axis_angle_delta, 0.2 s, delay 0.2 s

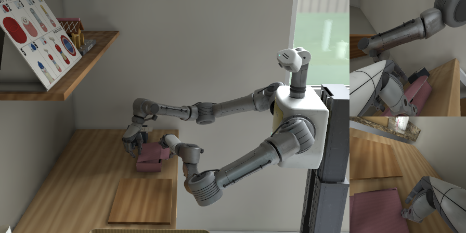R 764 -85 904, -18 -2 -98, 64 76 -13, 7, tips 16 34 135, 16 68 135, 7 47 80, -11 43 71. L 628 -134 914, 48 -52 -71, -48 52 -71, 48, tips 11 -6 134, 16 -94 135, 7 -47 80, -10 -44 71. Base. Camera 402 1596 1784, 10 -92 -37, -99 -10 -1

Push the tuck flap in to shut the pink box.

right position: 0.0 0.0 -0.1; gripper: 0.7; thumb: 0.0 0.0 -0.1; index: -0.1 0.0 0.0; middle: 0.0 0.0 0.0; ring: 0.0 0.0 -0.1
left position: 2.1 -0.1 1.8; rotation: 0.74 0.67 0.00 8.8; gripper: 4.6; thumb: 0.0 -0.2 0.0; index: 0.0 0.0 0.0; middle: 0.0 0.0 0.0; ring: 0.0 0.0 0.0
base: 0.0 0.0 0.0
